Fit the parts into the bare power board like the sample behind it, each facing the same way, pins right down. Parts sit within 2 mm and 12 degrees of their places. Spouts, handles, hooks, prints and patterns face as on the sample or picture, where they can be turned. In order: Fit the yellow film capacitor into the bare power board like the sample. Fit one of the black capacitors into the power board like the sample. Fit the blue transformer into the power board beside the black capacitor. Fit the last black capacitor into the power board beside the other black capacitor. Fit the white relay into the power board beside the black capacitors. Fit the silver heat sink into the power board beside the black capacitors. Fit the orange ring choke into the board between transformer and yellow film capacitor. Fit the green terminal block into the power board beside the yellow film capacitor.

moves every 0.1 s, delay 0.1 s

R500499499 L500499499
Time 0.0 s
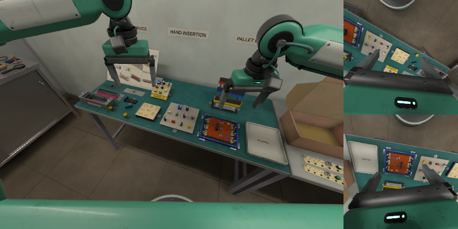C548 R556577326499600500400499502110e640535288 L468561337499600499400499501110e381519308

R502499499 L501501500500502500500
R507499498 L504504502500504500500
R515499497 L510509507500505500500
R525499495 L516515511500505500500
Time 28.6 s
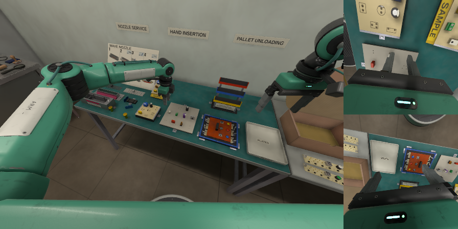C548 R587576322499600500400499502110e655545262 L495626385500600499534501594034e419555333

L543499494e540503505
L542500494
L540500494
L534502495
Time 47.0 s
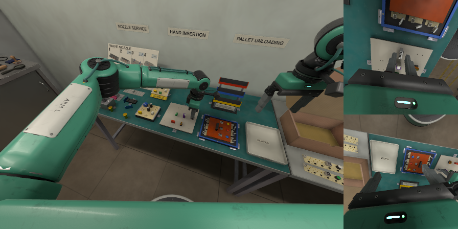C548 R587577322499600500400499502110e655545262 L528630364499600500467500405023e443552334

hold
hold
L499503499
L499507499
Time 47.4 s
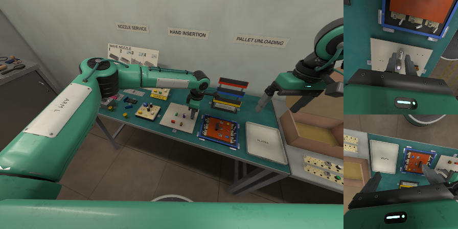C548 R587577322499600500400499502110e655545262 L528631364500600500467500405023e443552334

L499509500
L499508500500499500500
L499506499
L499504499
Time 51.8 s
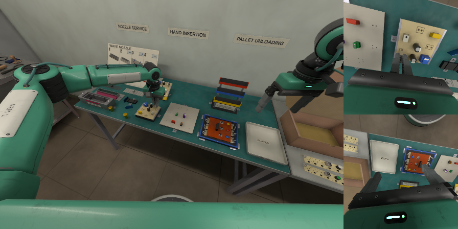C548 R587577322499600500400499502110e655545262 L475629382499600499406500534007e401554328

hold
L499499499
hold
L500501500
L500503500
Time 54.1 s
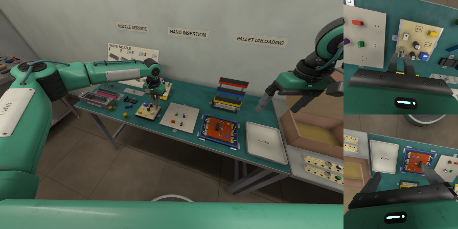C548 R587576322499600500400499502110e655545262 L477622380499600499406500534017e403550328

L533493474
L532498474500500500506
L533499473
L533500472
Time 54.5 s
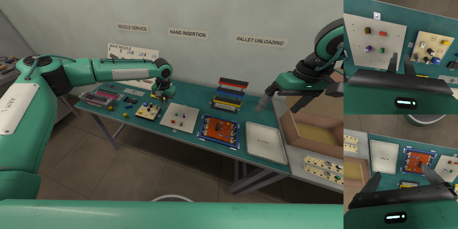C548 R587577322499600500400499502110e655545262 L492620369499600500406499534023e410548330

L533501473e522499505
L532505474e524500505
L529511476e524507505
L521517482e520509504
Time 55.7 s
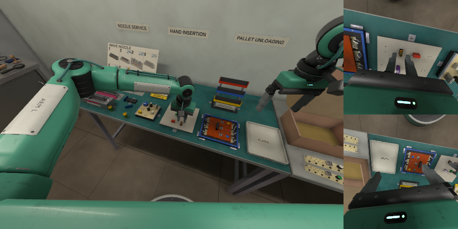C548 R587576322499600500400499502110e655545262 L511630354499600500406499534023e424552333

L499509499
L499512499
L499511500
L499508499
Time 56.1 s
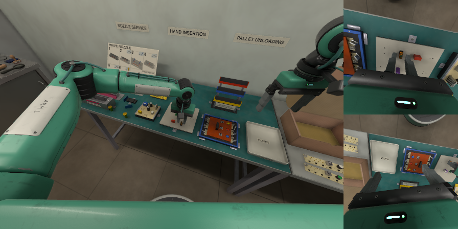C548 R587576322499600500400499502110e655545262 L511634353499600499406499534023e424555334

L499505499
L499502499
hold
L499499499500499499483
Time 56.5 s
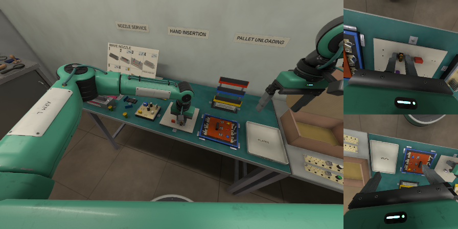C548 R587576322499600500400499502110e655545262 L511637353499600499406499534023e424556334

hold
L500499499500500500500
hold
hold
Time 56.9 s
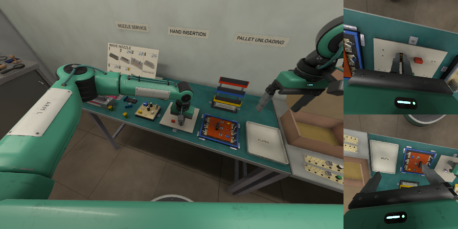C548 R587576322499600500400499502110e655545262 L511637353500600499406500534007e424556334

L499499500
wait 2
L499494499
L499488499500501500500
L498479500500504500500e500488500
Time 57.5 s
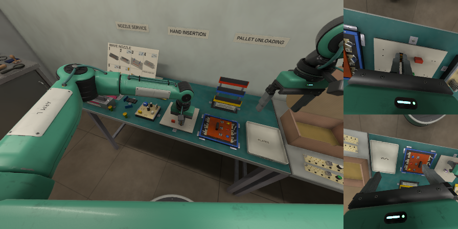C548 R587576322499600500400499502110e655545262 L511635353499600499406500534007e424555333

L496473501500509500500e496484499
L489474504501514500500e490487498
L481479508500517500500e484492497
L475484511500518499500e479495496
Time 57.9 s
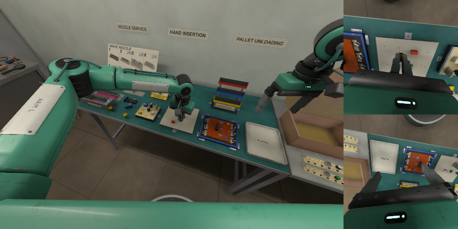C548 R587577322499600500400499502110e655545262 L508626355499600500413499549007e419550333

L471491512500518500500e477497495
L470496512500519500500e479498495
L471498513500519500500e480501495
L471499513500518500500
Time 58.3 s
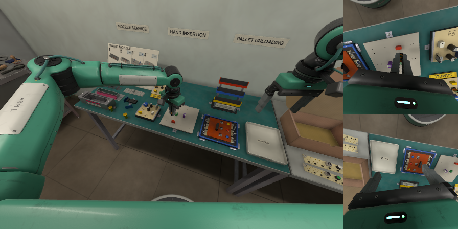C548 R587577322499600500400499502110e655545262 L496622361500600499430501572007e409549330

L470500512500518500500
L470500512501518500500
L471499513501518500500
L471498513500519501500
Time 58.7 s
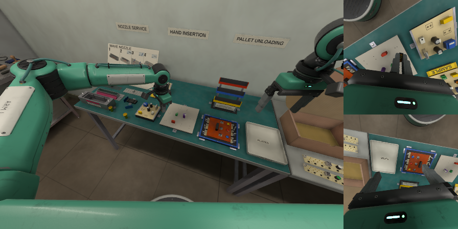C548 R587577322499600500400499502110e655545262 L483623367500600499453501588007e399551327

L470499513500519501500e486499494
L471499513500518500500
L470499513501518500500
L470500512501518500500
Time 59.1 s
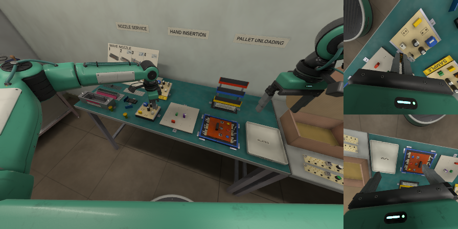C548 R587576322499600500400499502110e655545262 L470622373500600499480501598007e392550324

L471501512500519500500
L472505513500519500500
L474510512500518500500
L481515508500518500500e496505498
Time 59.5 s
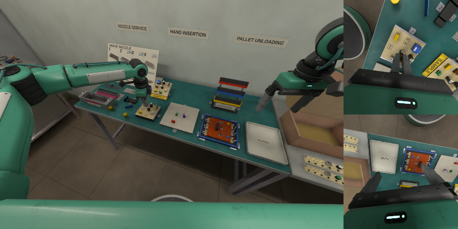C548 R587576322499600500400499502110e655545262 L458624379500600499509501600007e386553321

L487517504500518501500e498507499
L494513502501514501500e500508500
L498510500500509500500e502505501
L500504499500504500500e503503502
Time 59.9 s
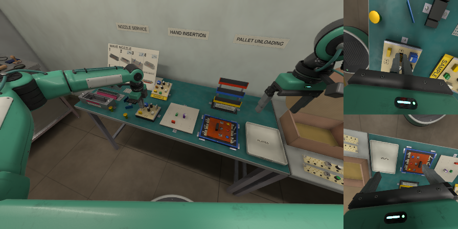C548 R587577322499600500400499502110e655545262 L453631381499600499532501595007e386556321

hold
hold
L499499499
hold
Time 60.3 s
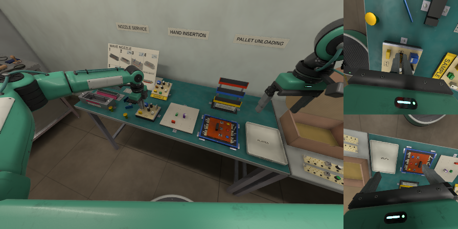C548 R587577322499600500400499502110e655545262 L453632381499600499534501594007e386556321

L499501499500501499500
L499504499
L499505499
L499505499
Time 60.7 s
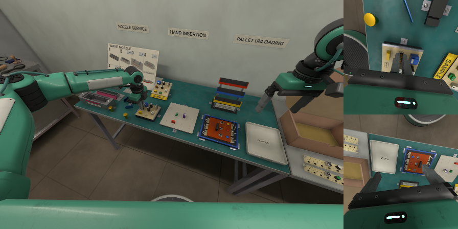C548 R587577322499600500400499502110e655545262 L453634381500600499535501594007e385557321

L500504499
L499504499
hold
L499502499
hold
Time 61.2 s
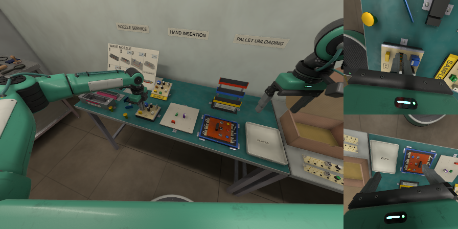C548 R587577322499600500400499502110e655545262 L453635381500600499535501594007e386558321

hold
L499502499500500500511
hold
hold
hold
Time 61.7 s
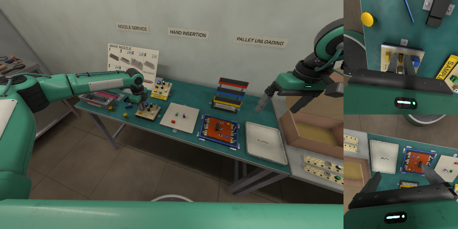C548 R587577322499600500400499502110e655545262 L453636381500600499535501594018e386558321

L499496499
L499492499
L502485498
L508478498
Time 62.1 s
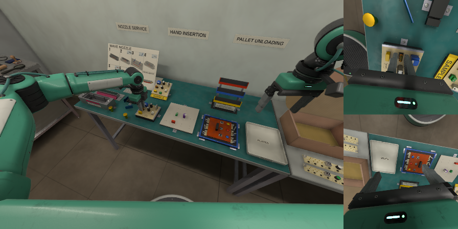C548 R587577322499600500400499502110e655545262 L453632381500600499535501594018e385557321

L519477496
L531484493e519492510
L539491492e526493513
L543496492
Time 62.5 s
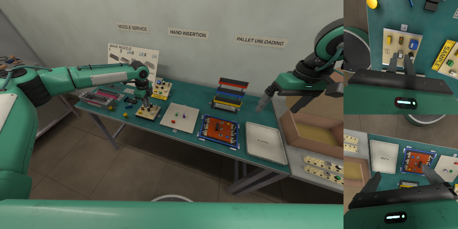C548 R587577322499600500400499502110e655545262 L468625378499600499535501594018e393553324

L543499492500500500514
L543499492
L543499492e533499511
L542500491
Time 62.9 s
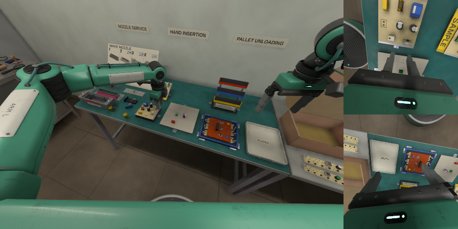C548 R587577322499600500400499502110e655545262 L485625375499600499535501594032e406553330

L541501492
L538504493
L532509493
L521513495
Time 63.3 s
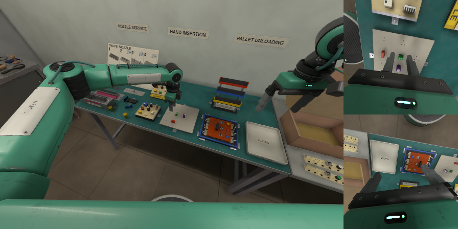C548 R587576322499600500400499502110e655545262 L503627372499600499535501594032e420555333

L511514497
L504511498e507504501
L500506499
hold
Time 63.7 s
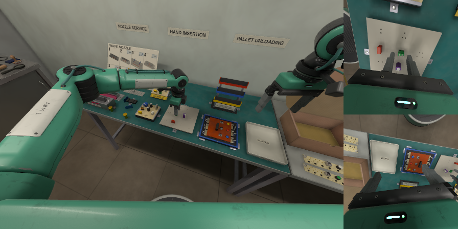C548 R587577322499600500400499502110e655545262 L506633372499600499535501594032e423558333

hold
hold
L499503499
L499507499
L499509500
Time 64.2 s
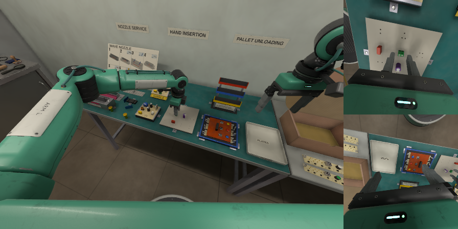C548 R587577322499600500400499502110e655545262 L506634372499600499535501594032e423559334

L500508500
L500507499
L499505499
hold
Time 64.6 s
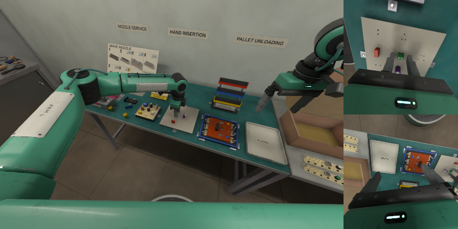C548 R587577322499600500400499502110e655545262 L506638372499600499535501594032e424561334

hold
L499499499500499500480
hold
hold
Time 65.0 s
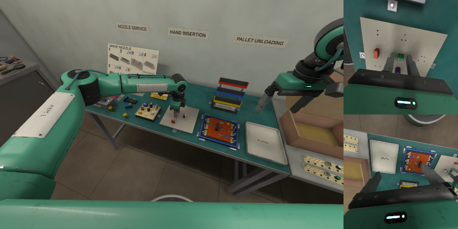C548 R587577322499600500400499502110e655545262 L506638372499600499534501594016e424561334

hold
hold
L499499499500500499495
hold
hold
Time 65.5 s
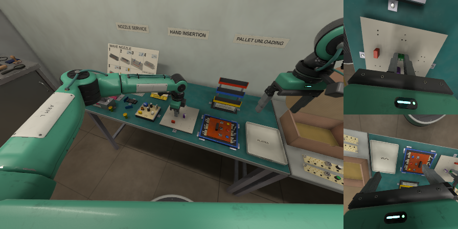C548 R587577322499600500400499502110e655545262 L506638372500600499534501594016e423561333

hold
L500495499
L500489499
L499482499501496500500
L498477499500491500500
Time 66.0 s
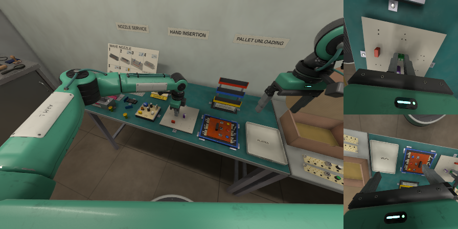C548 R587577322499600500400499502110e655545262 L506635372500600499533501594016e423559333

L494477499500487500500
L489479498500483500500e490486498
L484483498500481500500
L480487498500481500500
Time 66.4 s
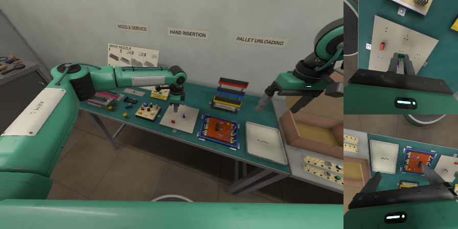C548 R587577322499600500400499502110e655545262 L502625372500600500511500599016e418553333

L477492498500482500500
L476495498500482500500
L476498497500482500500
L476499497499482500500e480497494
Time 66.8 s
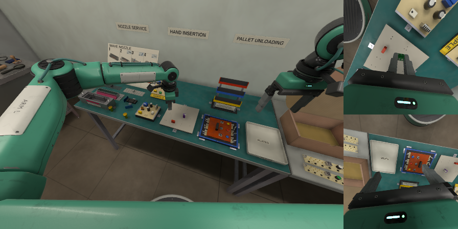C548 R587576322499600500400499502110e655545262 L493622371500600500483500598016e409551330

L476499497499482500500e482495494
L476499498500482500500
L476499498500482500500
L475499497500482500500
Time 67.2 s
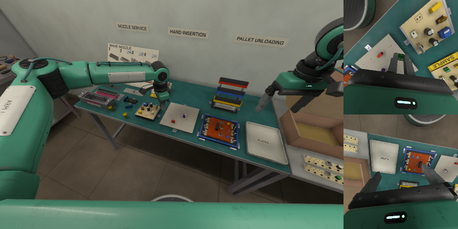C548 R587576322499600500400499502110e655545262 L482622370500600500456500590016e400550327

L476499497500482500500
L476500498500481500500
L476501497500482500500
L476503497500482500500
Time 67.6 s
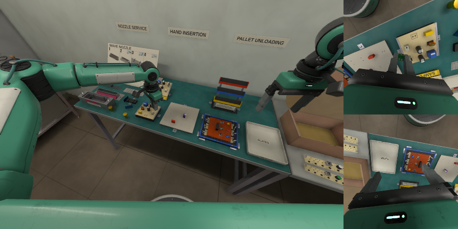C548 R587576322499600500400499502110e655545262 L472622369500600500432500573016e391550324

L477505498500482500500e485499492
L479509498500482500500
L484513498500482500500
L488517498500482500500
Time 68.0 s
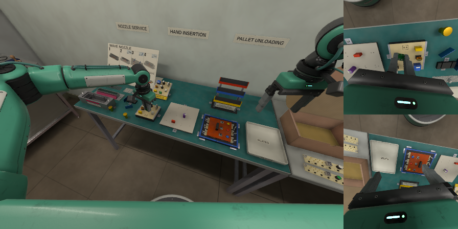C548 R587576322499600500400499502110e655545262 L463626369500600500414500552016e385551320

L493514499500486500500
L498508499500491499500
L500503499
hold
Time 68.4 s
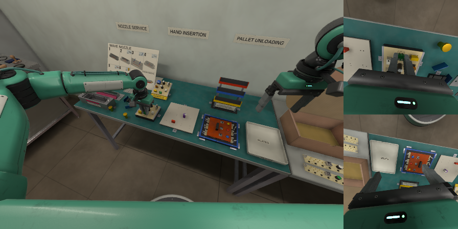C548 R587576322499600500400499502110e655545262 L460632368500600500406500535016e384553320

hold
L499502500501500501500
L499504500
L499505499
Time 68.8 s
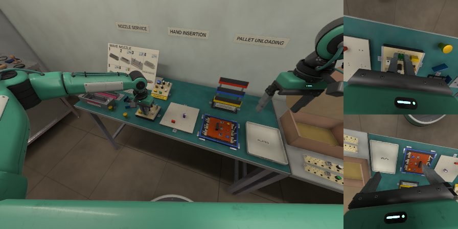C548 R587576322499600500400499502110e655545262 L460633369499600500406499535016e384554320

L499505499
L499505499
L500504499
hold
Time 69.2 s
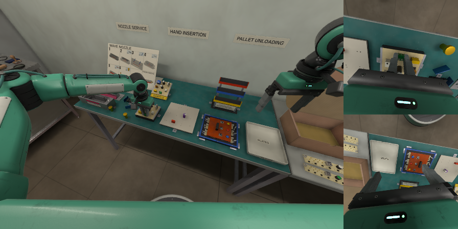C548 R587576322499600500400499502110e655545262 L460635369499600501406499535016e384555320

hold
L499502499500499500510
hold
L499502499500500500500
hold
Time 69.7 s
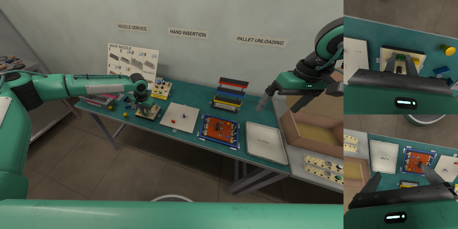C548 R587576322499600500400499502110e655545262 L460635369499600500406499534026e384555320

L500498499
L500494499
L499489499
L499479499e499489499
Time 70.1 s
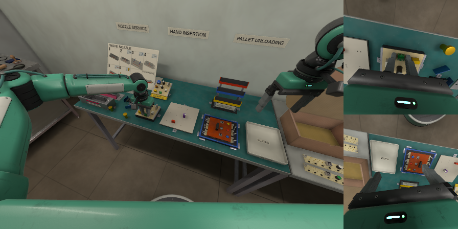C548 R587576322499600500400499502110e655545262 L460633368499600500406499534026e384554320

L500469499e500483499
L500460500e499482498
L499456500e499480497
L500456505
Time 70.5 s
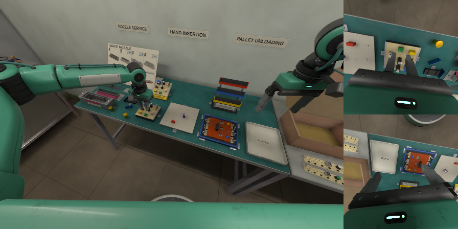C548 R587577322499600500400499502110e655545262 L460617369499600501406499534026e383546319

L502461509500500500540
L504471511500500500540
L504478512500500500540
L502486509500500500540
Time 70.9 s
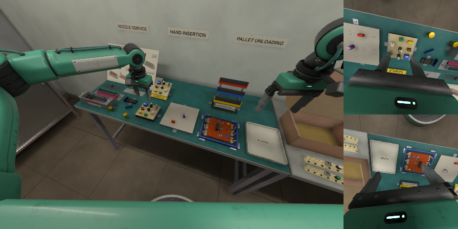C548 R587577322499600500400499502110e655545262 L462604374499600500406499534070e386541320

L501492505500500500540
L500496502
hold
hold
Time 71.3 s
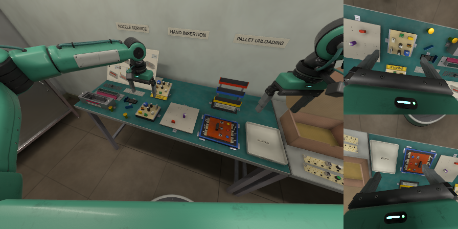C548 R587577322499600500400499502110e655545262 L462602375499600500406499534110e387540320

hold
hold
hold
hold
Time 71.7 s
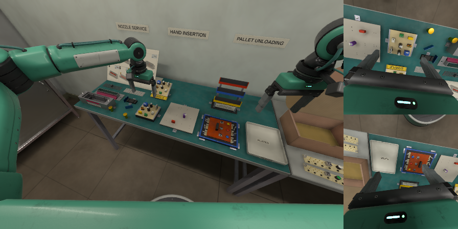C548 R587577322499600500400499502110e655545262 L462602375499600500406499534110e387540320

hold
hold
hold
hold
